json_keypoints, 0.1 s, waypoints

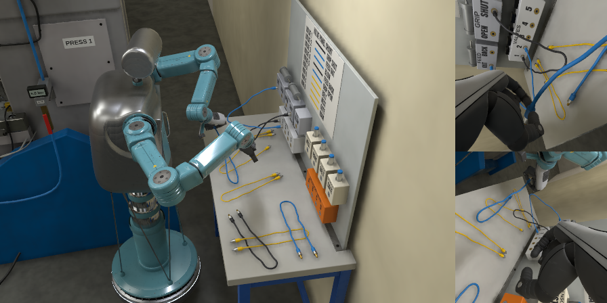R 465 -293 261, 48 0 -88, 0 100 0, 11, tips 17 28 107, 17 66 108, 7 43 74. L 351 65 157, -16 56 -81, -96 -27 0, 2, tips 18 -35 105, 19 -58 107, 7 -45 63. Base. Camera 207 -1519 1245, 10 79 -61, 99 -14 -2
{"right": {"points": [407.4, -292.3, 366.2, 464.6, -308.3, 260.8, 464.6, -277.0, 260.7], "thumb": [17.3, 28.1, 106.7], "index": [17.5, 65.8, 107.8], "middle": [6.6, 43.2, 74.1]}, "left": {"points": [369.8, -1.9, 254.8, 340.7, 62.4, 157.1, 361.6, 68.2, 157.1], "thumb": [17.9, -34.7, 105.3], "index": [18.7, -57.9, 107.2], "middle": [6.7, -45.0, 62.7]}, "base": [0.0, 0.0, 0.000]}

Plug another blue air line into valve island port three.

{"right": {"points": [399.4, -290.4, 366.5, 455.3, -306.7, 260.4, 455.3, -274.7, 260.3], "thumb": [17.3, 28.0, 106.7], "index": [17.4, 65.7, 107.7], "middle": [6.6, 43.2, 74.3]}, "left": {"points": [358.4, -3.7, 311.7, 340.9, 63.7, 213.5, 360.8, 65.8, 213.4], "thumb": [18.9, -47.7, 99.3], "index": [20.7, -44.9, 99.2], "middle": [6.7, -45.0, 62.6]}, "base": [0.4, 0.1, 0.000]}
